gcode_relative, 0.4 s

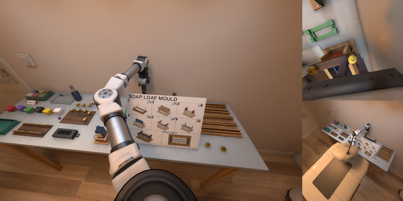R 887 124 990, -1 0 -100, 100 -10 -1, 24. Base. Camera 252 8 1486, 73 7 -68, 10 -100 0

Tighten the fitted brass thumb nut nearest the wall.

G91 G1 X0.0 Y0.0 Z0.0 A0.0 B0.0 C-11.2 S0.0
